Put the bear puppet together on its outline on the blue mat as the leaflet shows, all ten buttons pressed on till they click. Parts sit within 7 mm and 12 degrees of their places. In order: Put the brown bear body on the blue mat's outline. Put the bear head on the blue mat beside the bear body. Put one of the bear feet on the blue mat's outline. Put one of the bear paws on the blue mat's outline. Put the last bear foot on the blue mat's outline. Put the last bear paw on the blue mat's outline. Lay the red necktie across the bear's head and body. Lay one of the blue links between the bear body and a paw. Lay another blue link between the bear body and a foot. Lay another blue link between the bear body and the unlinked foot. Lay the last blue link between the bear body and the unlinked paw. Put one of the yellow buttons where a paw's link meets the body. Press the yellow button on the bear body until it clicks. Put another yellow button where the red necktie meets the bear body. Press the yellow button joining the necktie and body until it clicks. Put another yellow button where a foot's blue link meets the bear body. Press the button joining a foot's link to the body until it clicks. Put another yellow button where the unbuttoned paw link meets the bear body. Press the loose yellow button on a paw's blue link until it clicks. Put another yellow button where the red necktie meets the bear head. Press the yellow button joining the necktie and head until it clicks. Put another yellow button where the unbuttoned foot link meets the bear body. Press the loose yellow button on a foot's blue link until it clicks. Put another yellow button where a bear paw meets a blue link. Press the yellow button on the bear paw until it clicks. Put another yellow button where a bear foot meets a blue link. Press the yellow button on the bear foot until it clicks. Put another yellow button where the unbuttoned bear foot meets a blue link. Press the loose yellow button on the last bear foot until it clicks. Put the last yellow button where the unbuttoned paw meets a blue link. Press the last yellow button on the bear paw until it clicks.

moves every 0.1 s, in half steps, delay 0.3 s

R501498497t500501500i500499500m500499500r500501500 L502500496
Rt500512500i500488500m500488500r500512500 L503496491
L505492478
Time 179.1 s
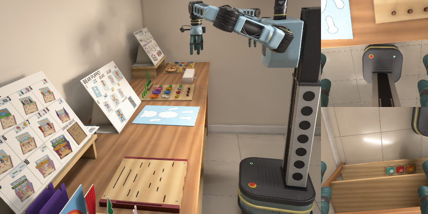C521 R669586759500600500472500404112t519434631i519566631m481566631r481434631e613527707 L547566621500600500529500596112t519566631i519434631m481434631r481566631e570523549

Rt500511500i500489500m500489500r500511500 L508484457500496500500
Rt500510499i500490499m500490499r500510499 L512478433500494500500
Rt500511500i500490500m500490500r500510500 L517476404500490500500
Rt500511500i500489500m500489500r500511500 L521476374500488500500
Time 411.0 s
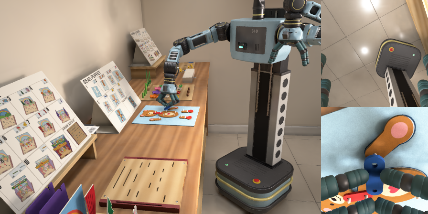C521 R500636588485596475587500450010t519487609i519513609m481507608r481494608e529568674 L628566521500600500423500564112t519566631i519434631m481434631r481566631e697544524

R501512502500502500500
R499510503
R499510503
hold
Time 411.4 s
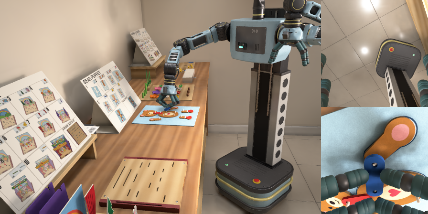C521 R500638588485596474587500450010t519487609i519513609m481507608r481494608e530569674 L628566521500600500423500564112t519566631i519434631m481434631r481566631e697544524

hold
hold
hold
Rt500501499i500497498m500499499r500501499
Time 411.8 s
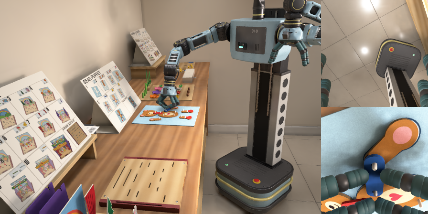C521 R500640588485596475586500449010t519487609i519513609m481507608r481494608e530570674 L628566521500600500423500564112t519566631i519434631m481434631r481566631e697544524

R501498502t500501500i500501500m500500501r500500501
Rt500498500i500502500m500502500r500498500
Rt500495500i500505500m500504500r500496500
Rt500493500i500507500m500511500r500489500
Rt500495500i500504500m500511500r500489500
Rr500491501
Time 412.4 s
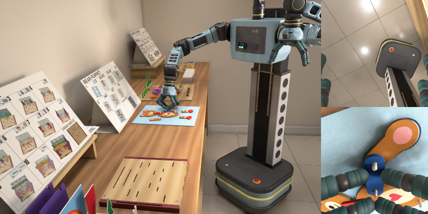C521 R500640588485596475586500449012t519486609i519514609m481508609r481493608e530570674 L628566521500600500423500564112t519566631i519434631m481434631r481566631e697544524

hold
hold
hold
R502492503t500499500i500501500m500502501r500498500
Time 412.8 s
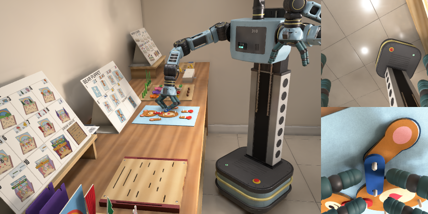C521 R500640588485596475586500449023t519480609i519519609m481518609r481482609e530570674 L628566521500600500423500564112t519566631i519434631m481434631r481566631e697544524

R502482503
R501468502
R500460507
R504462528
R508468557499504498500
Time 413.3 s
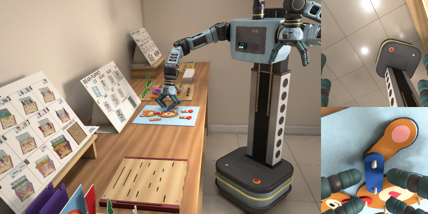C521 R500638588485596475586500449024t519480609i519520609m481520609r481480609e530569674 L628566521500600500423500564112t519566631i519434631m481434631r481566631e697544524

R512476592499514498500
R515478623499526498500e503476612
R519480647502540499500
R524480663502552499500
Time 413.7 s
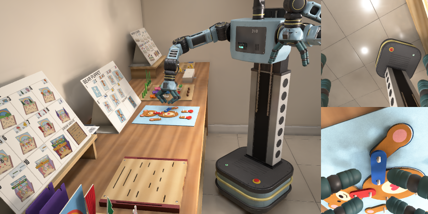C521 R500632593484595475586500448025t519479609i519520609m481521609r481479609e529567678 L628566521500600500423500564112t519566631i519434631m481434631r481566631e697544524

R527486671502558496500
R529492674502562496500
R529496674502564496500
R530498676502564496500
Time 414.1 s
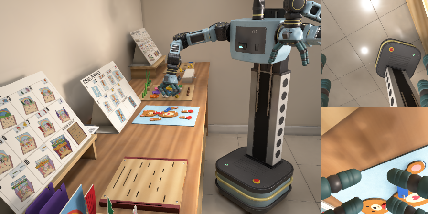C521 R503629616479595478572500431025t519479609i519520609m481521609r481479609e530563699 L628566521500600500423500564112t519566631i519434631m481434631r481566631e697544524

R532498675501564497500
R532500675501564497500
R533500674501564497500
R533500674502564496500
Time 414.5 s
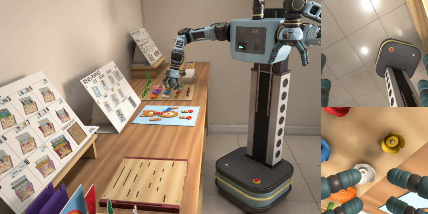C521 R507628644474596487544499410025t519479609i519520609m481521609r481479609e540558720 L628566521500600500423500564112t519566631i519434631m481434631r481566631e697544524

R536500674502564496500e614446570
R538500673502564496500
R538500673502564499500
R539500672501564497500
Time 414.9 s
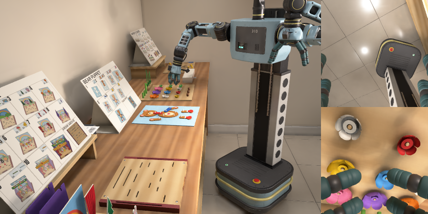C521 R511628672472596496511499401025t519479609i519520609m481521609r481479609e556549737 L628566521500600500423500564112t519566631i519434631m481434631r481566631e697544524

R541500671501564497500
R541500671501564497500
R541500671502564499500e597466507
R542498673502564499500
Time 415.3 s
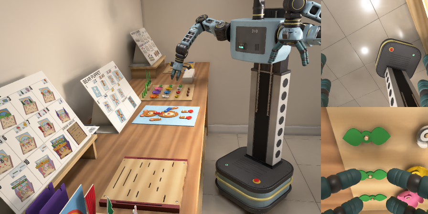C521 R517628700474596506475499403025t519479609i519520609m481521609r481479609e575540745 L628566521500600500423500564112t519566631i519434631m481434631r481566631e697544524

R544498672502562499500
R545498671502562499500
R546498668502562499500
R546498668501564497500e541500497
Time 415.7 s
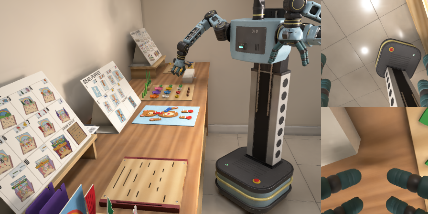C521 R523628727478597514443499418025t519479609i519520609m481521609r481479609e591534747 L628566521500600500423500564112t519566631i519434631m481434631r481566631e696544524

R546498668499564498500
R549500668500564500500
R550500670500562500500
R550500667502562499500e497526507
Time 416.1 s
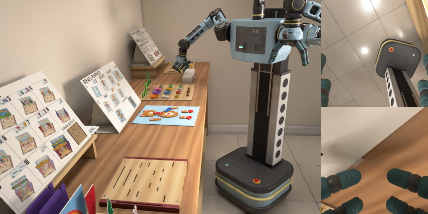C521 R530628755485597520418500442025t519479609i519520609m481521609r481479609e600531746 L628566521500600500423500564112t519566631i519434631m481434631r481566631e696544524

R550502667502558499500e488538510
R549506661502554499500e477548512
R545518644502538499500e472554511
R540530622502524499500
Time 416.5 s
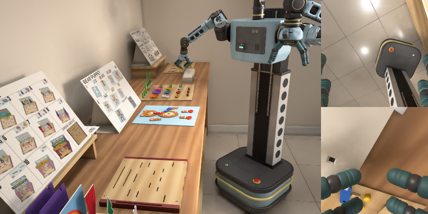C521 R538629782493597523403500474025t519479609i519520609m481521609r481479609e603534747 L628566521500600500423500564112t519566631i519434631m481434631r481566631e696544524

R531534589
R521528562
R511518536
R505510518
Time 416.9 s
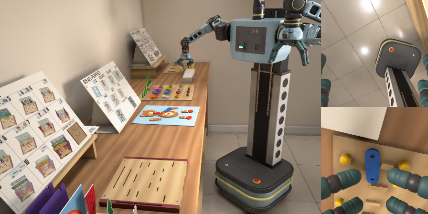C521 R545632805499597523400500495025t519479609i519520609m481521609r481479609e599543749 L628566521500600500423500564112t519566631i519434631m481434631r481566631e696544524

hold
hold
hold
hold
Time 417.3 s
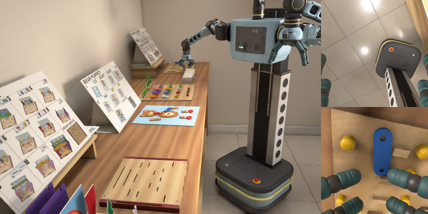C521 R547635812499597524400500496025t519479609i519520609m481521609r481479609e596548749 L628566521500600500423500564112t519566631i519434631m481434631r481566631e696544524

hold
hold
R499500498
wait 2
R494502499
R488504500
R486510500501498502500
R487514501
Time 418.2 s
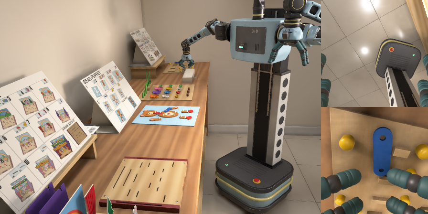C521 R547635812499597524400500496025t519479609i519520609m481521609r481479609e595549749 L628566521500600500423500564112t519566631i519434631m481434631r481566631e696544524

R491520504
R493524504
R498522504
R499516503
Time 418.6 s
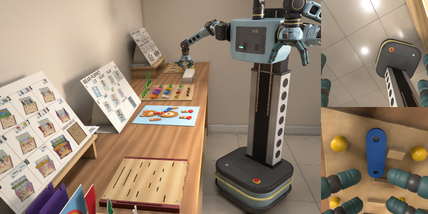C521 R545637812499597524400500495025t519479609i519520609m481521609r481479609e594550749 L628566521500600500423500564112t519566631i519434631m481434631r481566631e696544524

R501508502
R500504500
hold
hold
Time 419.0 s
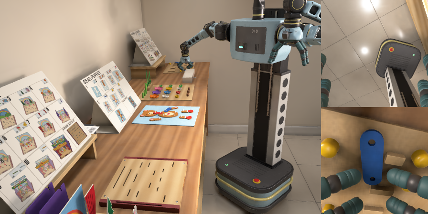C521 R544641813499597525400500495025t519479609i519520609m481521609r481479609e591553749 L628566521500600500423500564112t519566631i519434631m481434631r481566631e696544524

hold
R500500500t500505500i500495500m500495500r500505500
R500498500
R500500500t500505500i500495500m500495500r500505500
Rt500505500i500495500m500495500r500505500
Rt500505500i500495500m500495500r500505500
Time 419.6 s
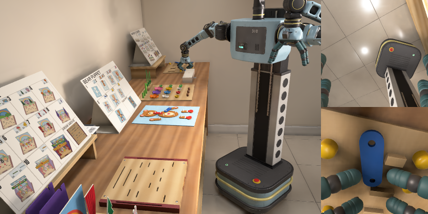C521 R544641813499597525400500495023t519480609i519520609m481520609r481480609e591553749 L628566521500600500423500564112t519566631i519434631m481434631r481566631e696544524

Rt500499500i500495500m500495500r500505500
Rt500499500i500500499m500495500r500505500
Ri500501500m500495500r500505500
R503498501t500499500i500502500m500495500r500505500
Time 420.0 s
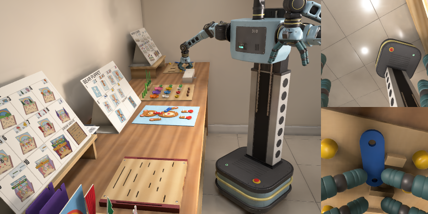C521 R544641813499597525400500495012t519486609i519514609m481514609r481486609e591553749 L628566521500600500423500564112t519566631i519434631m481434631r481566631e696544524

R502494499m500495499r500505500
R502484499t500501500i500499500m500499499r500501500
R500474500t500503499i500495498m500497498r500502498
R500470500t500504498i500495497m500497497r500503497
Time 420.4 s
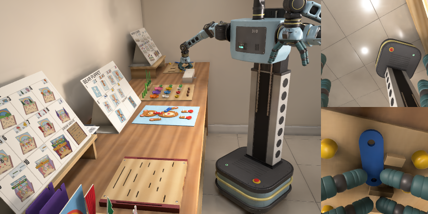C521 R544641813499597525400500495012t519485609i519514609m481508609r481492609e591553749 L628566521500600500423500564112t519566631i519434631m481434631r481566631e696544524

R502470499t500505500i500495500m500497500r500503500
R502478499t500504501i500496501
Rt500504502i500497502
Rt500504500i500496501
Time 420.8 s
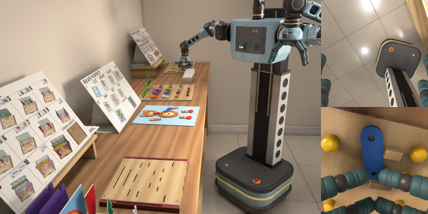C521 R544638813499597525400500495008t519487608i519511608m481507609r481493609e592551749 L628566521500600500423500564112t519566631i519434631m481434631r481566631e696544524

Rt500505500
Rt500501499i500498499m500495497r500505497
Rt500501499i500498498
Rt500501498i500497498
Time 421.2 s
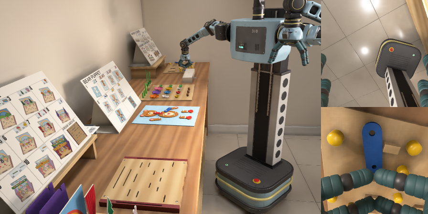C521 R544635813498597525400500495000t519492609i519507609m481507610r481494610e593549749 L628566521500600500423500564112t519566631i519434631m481434631r481566631e696544524

Rm500496497r500504497
Rt500498499i500502499m500501498r500499498
Rt500491500i500510500m500510499r500490499
Rt500486500i500515500m500516499r500484499
Rr500485500
hold
Ri500504500r500496500
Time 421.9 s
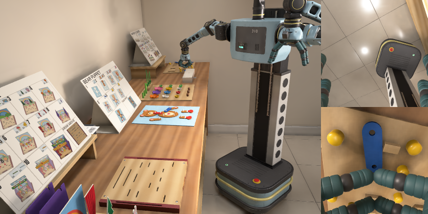C521 R544635813499597525400500495001t519491608i519508609m481508609r481492609e593549749 L628566521500600500423500564112t519566631i519434631m481434631r481566631e696544524

Rm500501500r500499500
hold
hold
R501498494496500500500t500501500i500498499m500498499r500502499
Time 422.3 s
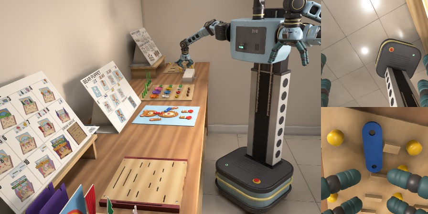C521 R544635813499597525400500495026t519479609i519521609m481522609r481478609e593549749 L628566521500600500423500564112t519566631i519434631m481434631r481566631e696544524

R501496487493500500500t500503499i500495498m500495498r500505498
R502494477483500499500t500501500i500498499m500498499r500502499
R502494470477500498500t500502499i500496499m500496498r500504498
R501498464471500500500t500500501i500501501m500500501r500500501
R501504461470498498500
R503508467473498498500
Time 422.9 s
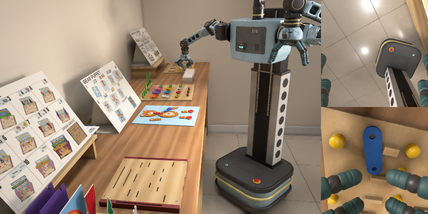C521 R544635811499598521400500495022t519481608i519518608m481519608r481481608e593549749 L628566521500600500423500564112t519566631i519434631m481434631r481566631e696544524

R503510475480498499500
R502508484487500499500
R501504490493500500500
hold
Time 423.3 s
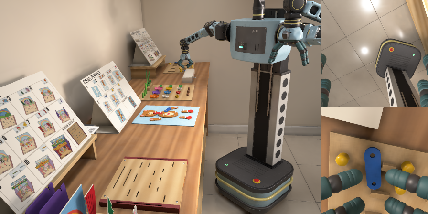C521 R544635805500600506400500494022t519481609i519519609m481519609r481481609e592552749 L628566521500600500423500564112t519566631i519434631m481434631r481566631e696544524

hold
hold
R502510499
R501520497
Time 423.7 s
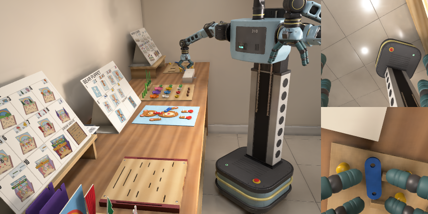C521 R545636803500600500400500494022t519481609i519519609m481519609r481481609e591553749 L628566521500600500423500564112t519566631i519434631m481434631r481566631e696544524

R501528497
R501530497e496526498
R502524499e496520498
R502518499e501518497
